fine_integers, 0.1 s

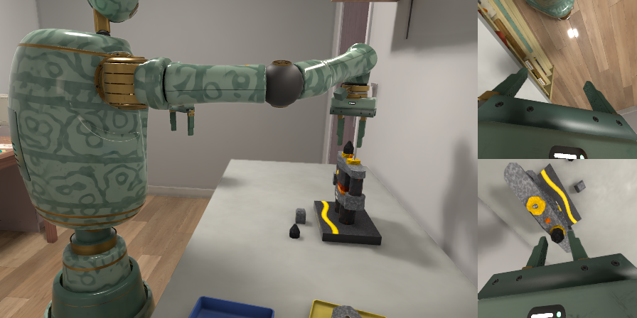R 605 -390 233, 0 0 -100, -47 88 0, 40. L 382 220 183, 0 0 -100, -15 99 0, 110. Base. Camera -141 -972 422, 53 80 -26, 84 -55 2
60511,-39012,23260,-7568,30452,-58,4012,38204,21957,18326,-2330,31303,-43,11000,0,0,0

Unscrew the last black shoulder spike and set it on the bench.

60536,-38923,22099,-7576,30442,-50,4012,38185,21958,18339,-2329,31300,-42,11000,0,-2,-2
